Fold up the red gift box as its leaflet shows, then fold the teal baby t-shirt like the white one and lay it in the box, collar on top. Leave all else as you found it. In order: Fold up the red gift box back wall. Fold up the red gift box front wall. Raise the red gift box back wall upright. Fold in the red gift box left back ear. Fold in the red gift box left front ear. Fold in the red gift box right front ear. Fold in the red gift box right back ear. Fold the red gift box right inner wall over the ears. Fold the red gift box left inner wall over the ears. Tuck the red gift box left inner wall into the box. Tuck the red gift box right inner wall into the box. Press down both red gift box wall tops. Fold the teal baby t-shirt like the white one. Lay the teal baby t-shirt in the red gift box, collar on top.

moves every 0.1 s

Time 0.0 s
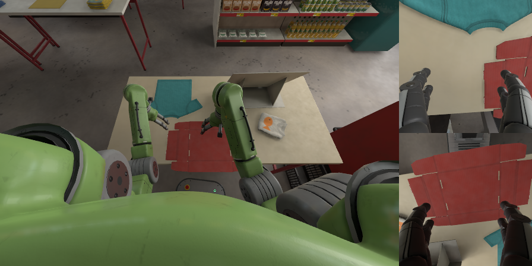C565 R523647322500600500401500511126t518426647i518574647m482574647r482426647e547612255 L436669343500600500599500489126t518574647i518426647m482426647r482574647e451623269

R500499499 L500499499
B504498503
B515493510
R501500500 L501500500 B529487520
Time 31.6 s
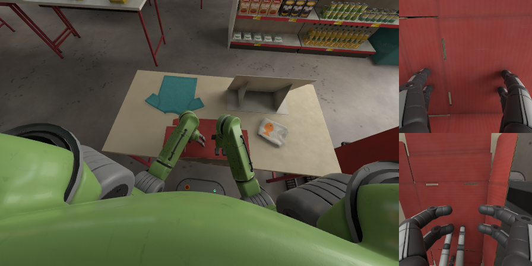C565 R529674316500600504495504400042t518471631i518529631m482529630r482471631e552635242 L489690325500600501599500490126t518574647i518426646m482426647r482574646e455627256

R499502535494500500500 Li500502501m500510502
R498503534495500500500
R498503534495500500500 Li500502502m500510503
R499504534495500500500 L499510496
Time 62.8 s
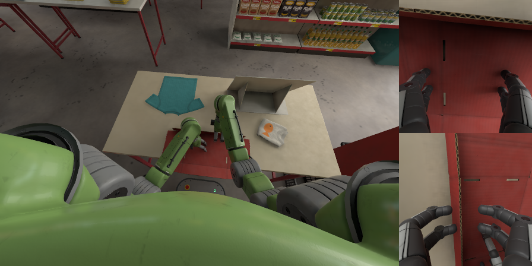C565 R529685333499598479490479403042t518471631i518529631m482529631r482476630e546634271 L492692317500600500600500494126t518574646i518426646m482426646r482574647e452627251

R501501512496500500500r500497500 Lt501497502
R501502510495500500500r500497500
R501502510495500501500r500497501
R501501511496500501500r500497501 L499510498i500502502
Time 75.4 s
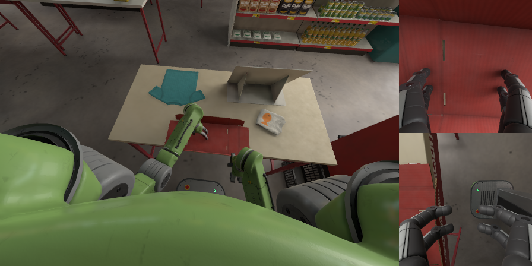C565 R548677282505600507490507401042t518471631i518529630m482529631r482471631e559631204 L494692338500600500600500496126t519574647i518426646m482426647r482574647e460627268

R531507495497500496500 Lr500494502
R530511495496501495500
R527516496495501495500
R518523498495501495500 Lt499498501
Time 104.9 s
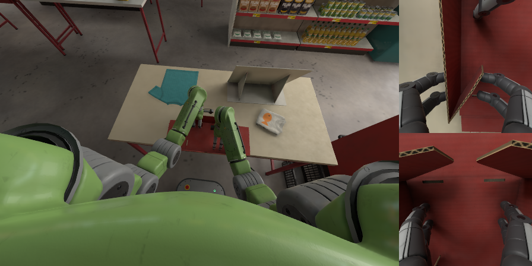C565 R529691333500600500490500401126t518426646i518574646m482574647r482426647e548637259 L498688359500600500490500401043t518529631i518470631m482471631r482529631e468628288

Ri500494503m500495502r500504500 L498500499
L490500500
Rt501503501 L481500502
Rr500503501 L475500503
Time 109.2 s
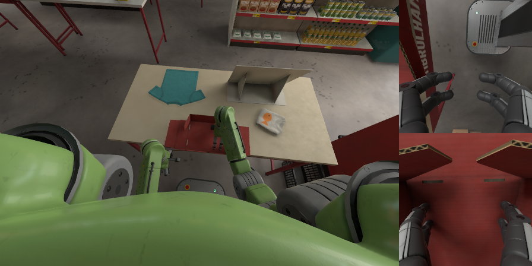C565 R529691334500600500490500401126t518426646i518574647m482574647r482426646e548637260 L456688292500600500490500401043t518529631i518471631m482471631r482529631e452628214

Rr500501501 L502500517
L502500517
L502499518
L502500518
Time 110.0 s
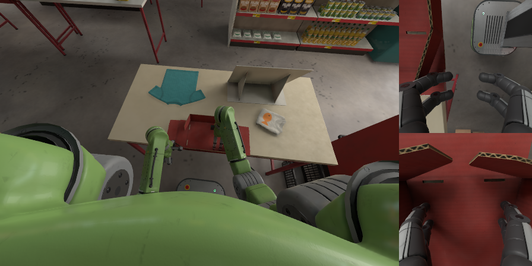C565 R529691334500600500490500401126t519426646i518574647m482574646r482426647e548637260 L458688306500600501490501401042t518529631i518471631m482471631r482529631e452633228

L510500516
L511500515
Rt500503501i500496501 L513500513
Rt500503502 L514500512
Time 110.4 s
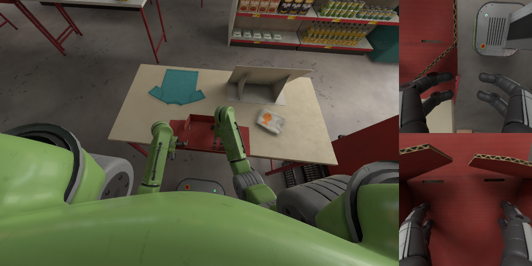C565 R529691334500600500490500401126t519426647i518574647m482574646r482426647e548637260 L463688311500600500490500401042t518529631i518471631m482471631r482529631e451634235

L516500510
Rt500504502 L516500509
Rr500501500 L517500507
L517500505
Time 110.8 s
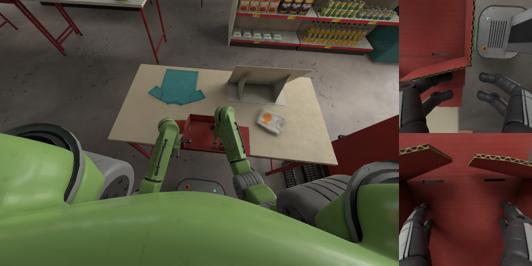C565 R529691334500600501490501401126t519427647i518574646m482574646r482426647e548637259 L469688314500600501490501400042t518529631i518471631m482471631r482529631e450635240

Rt500503501 L516500503
Rm500496502 L514500501
Rt500502501 L513500500
L512500500
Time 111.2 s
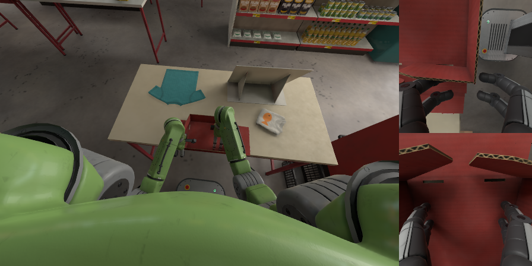C565 R529691334500600500490501401126t519427647i518574646m482574647r482426647e548637259 L475688315500600500490500401042t518529631i518471631m482471631r482529631e450635242

Rt500502500r500499500 L514500500
Rr500499500 L515500500i500499500
Rt500501500i500496502r500500501 L515500500
Rr500501500 L515500500
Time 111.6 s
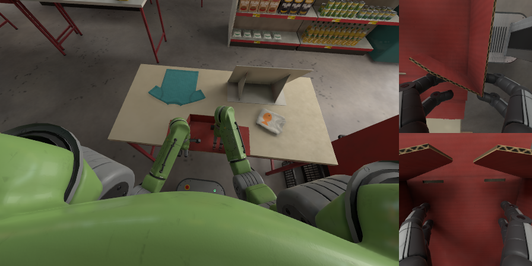C565 R529691334500600500490500401126t519426647i518574646m482574647r482426647e548637259 L481688315500600501490500400043t518529631i518470631m482471631r482529631e450635245

L514500500
Rt499501501i500495502 L513500500
L513500500
L513500499
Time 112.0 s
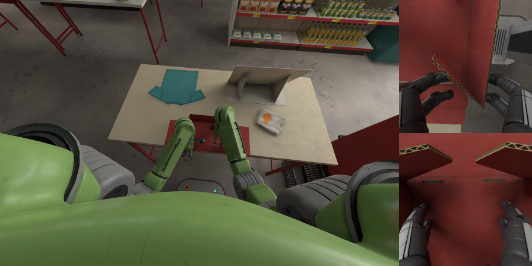C565 R529691334500600500489500401126t518426647i518574647m482574647r482426646e548637259 L486688315500600500490500401043t518529631i518470631m482471631r482529631e450635247

L514500499i500501500
Rt500501500 L513500499
Rr500500501 L511500499
L509500499
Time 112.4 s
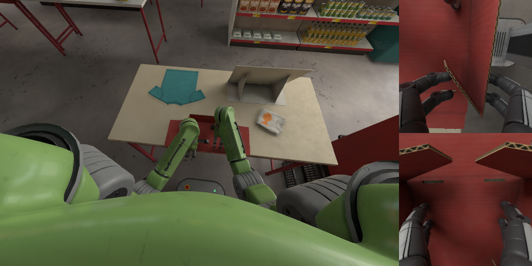C565 R529691334500600500489500401126t518426647i518574647m482574647r482426646e548637259 L491688314500600501490500401043t518529631i518471631m482471631r482529631e451635249

L507500499
Rm500496501r500501500 L506500500i500501500
hold
hold
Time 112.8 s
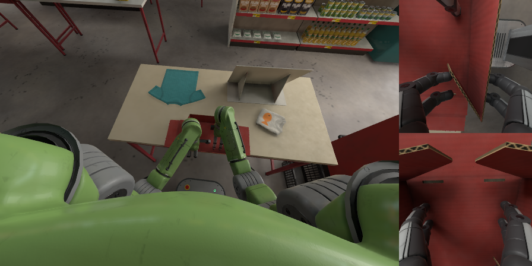C565 R529691334500600500489500401126t518426647i518574647m482574646r482426646e548637259 L493688314500600500490500401043t518529631i518471631m482471631r482529631e451635250

hold
L490500501
L480500502
Rr500502501 L474500502r500500499
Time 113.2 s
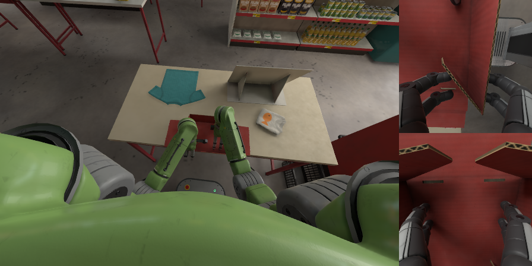C565 R529691334500600500489500401126t518426646i518574647m482574646r482426646e548637259 L487688314500600500490500401043t518529631i518471631m482471631r482529631e450635248

Rm500496502 L474500502t500499500
L474500501
L473500501
L467500502
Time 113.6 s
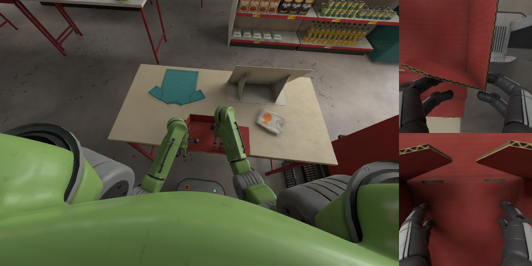C565 R529691334500600500489500401126t518426647i518574647m482574647r482426646e548637260 L476688315501600500490500401042t518529631i518471631m482471631r482529630e450634244

Rt501501501 L462500503500499500500
L465500502499494498500
L473500501499487497500
Rt500501500 L480499500498483496500
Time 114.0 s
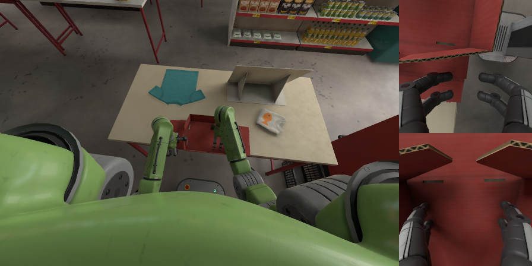C565 R529691334500600500490500401126t519426647i518574647m482574647r482426646e548637260 L463688316504600499502499400041t518529631i518471631m482471631r482529630e452634240

L484500499498482496500
Rr500502501 L486499498498481496500
Ri500496501 L500500500500500500500
hold
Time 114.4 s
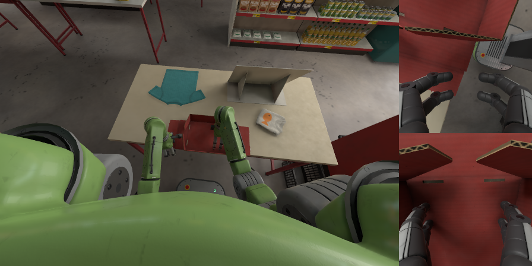C565 R529691334500600500490500401126t519426646i518574647m482574647r482426647e548637260 L461688315508600499512498401041t518529631i518471631m482471631r482529630e454633240

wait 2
Ri500496502r500503501
hold
L501500501
R501507500 L501500503 B498500500
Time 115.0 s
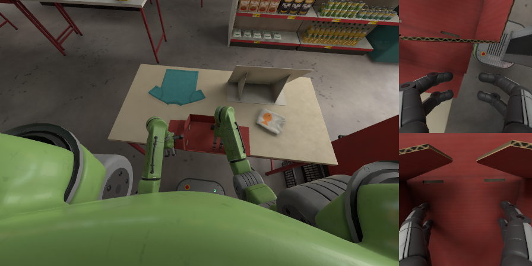C565 R529691334500600500490500401126t519426647i518574647m482574647r482426647e548637259 L461688315507600499511498401041t518529631i518471631m482471631r482529630e453633240

R501507503 L501500505 B495500500
R502507505 L501500507 B493500500
R502506506 L501500508 B491500500
R502507508 L502500510 B489500500
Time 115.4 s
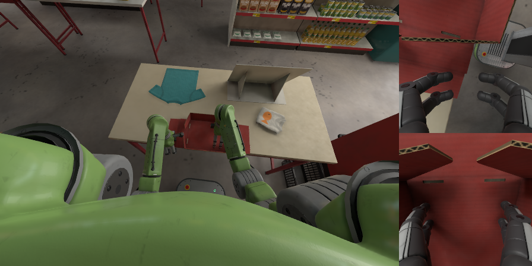C565 R530691337500600500490500401126t519426647i518574647m482574647r482426647e547637262 L461688318507600499511498401041t518529631i518471631m482471631r482529630e453633243

R502507510r500502501 L502500512 B488500500
R503507511i500495502 L502499513 B487500500
R503507513 L502499515 B485500500
R503507514 L502500516 B483500500
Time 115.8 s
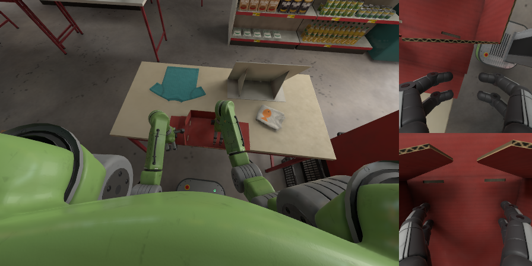C565 R530691342500600500490500401126t519426647i518574647m482574647r482426647e547635267 L462688324507600498511498401041t518529631i518471631m482471631r482529630e454634249

R503507514 L502500516 B483500500
R503507514t499501501 L502500516 B483500500
R503507514 L502499516 B484500500
R503507514 L502499516 B484500500
